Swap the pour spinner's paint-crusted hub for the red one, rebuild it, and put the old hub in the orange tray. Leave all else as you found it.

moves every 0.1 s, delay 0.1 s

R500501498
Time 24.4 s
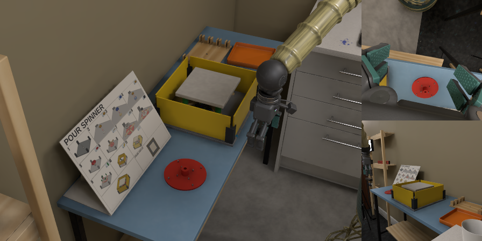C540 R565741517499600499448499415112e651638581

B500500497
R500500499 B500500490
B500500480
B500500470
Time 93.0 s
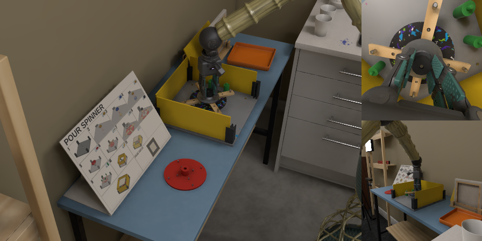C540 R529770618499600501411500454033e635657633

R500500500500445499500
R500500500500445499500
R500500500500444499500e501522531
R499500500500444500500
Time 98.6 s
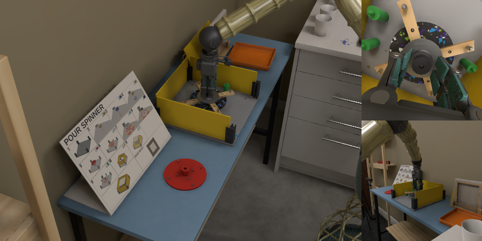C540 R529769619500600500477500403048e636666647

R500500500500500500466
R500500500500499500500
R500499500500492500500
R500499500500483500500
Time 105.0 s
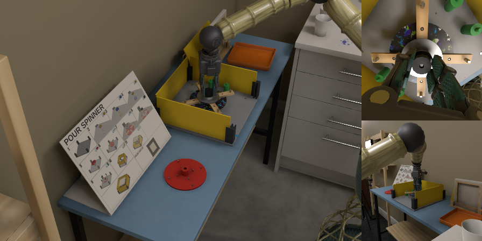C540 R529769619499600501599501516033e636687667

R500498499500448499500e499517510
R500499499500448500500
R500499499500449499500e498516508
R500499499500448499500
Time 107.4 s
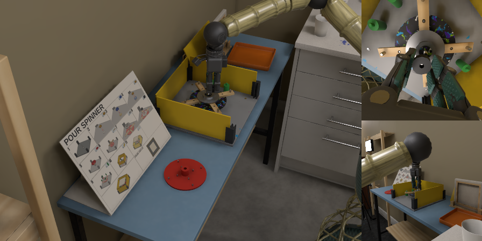C540 R537764617499600500505500600033e643696677

R557513492500516499500e535495520
R556523492500516499500e532501519
R546533494499513499500e523506516
R534540496499510499500e514511513
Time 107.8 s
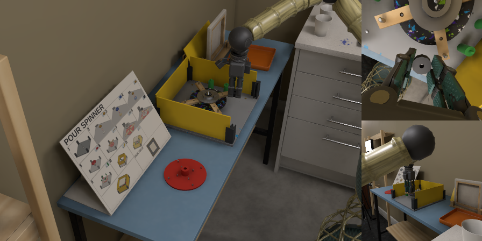C540 R560771614498600501527500596033e656695685

R518539497e503513508
R506533498500502499500e495512503
R501520499e495508501
R501511500
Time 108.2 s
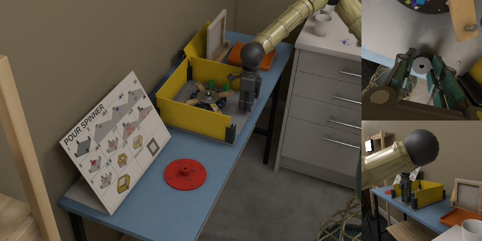C540 R567786613499600500534500594033e657699687

R501504500
R500504500
hold
hold
R500504500500500500517
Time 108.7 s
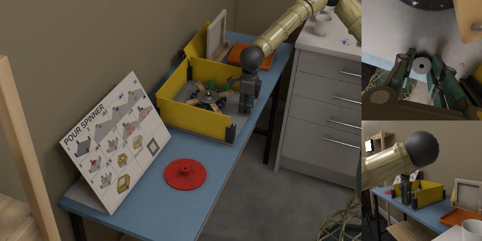C540 R567788613499600500534500594033e656700687

hold
hold
hold
hold
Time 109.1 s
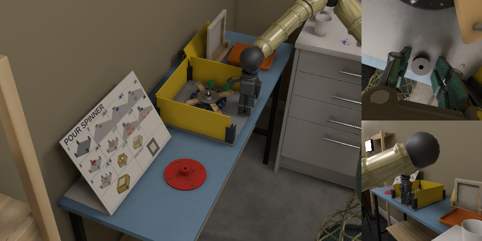C540 R567789613499600500534500594050e656701688

hold
hold
R500493499
R499484499
R497472500
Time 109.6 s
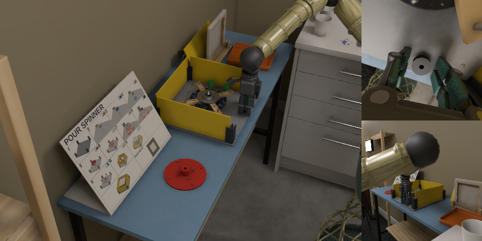C540 R567788613500600500534500594050e656700687

R493465501e503488496
R480460502500501500500e495488492
R465460504500502500522e485487485
R453464505500503500500e476488480
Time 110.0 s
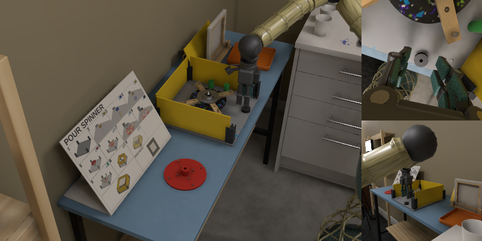C540 R563773614499600500535500594050e657695685

R448470505501504500500e471492478
R447480506501504500500e467497477
R450491506500503500500e467502478
R460498505500502501500e474503483
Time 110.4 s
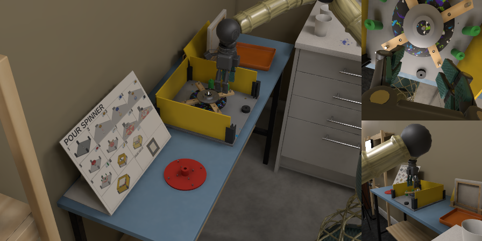C540 R541760617500600500540500592072e645692676

R473500503501502501500e483503488
R487500502
hold
hold
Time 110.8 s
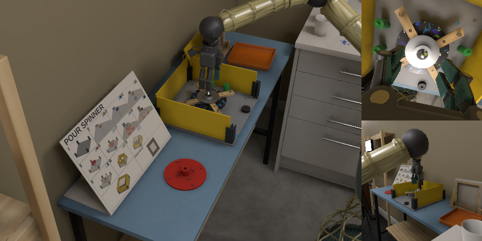C540 R529759618500600500542500591072e636693670

hold
hold
R500508500500500500488
R500517500
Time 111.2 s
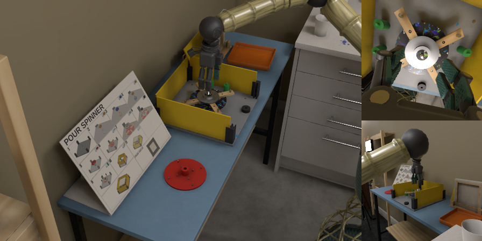C540 R529760618500600500542500591072e636693671

R499526500
R499529500
R500523500e497512505
R500514500e498509504
